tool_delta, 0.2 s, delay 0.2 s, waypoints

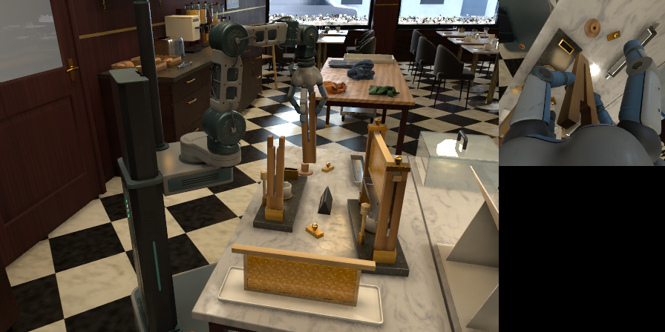R 209 397 1385, 9 99 4, 95 -8 -31, 43, tips 0 -29 156, 98 0 155, 0 34 157, -97 0 156. Base. Camera 712, 0 41 91, 100 1 0

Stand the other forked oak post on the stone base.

R496444511508492495486t500521491i501500500m500466483 B499500500
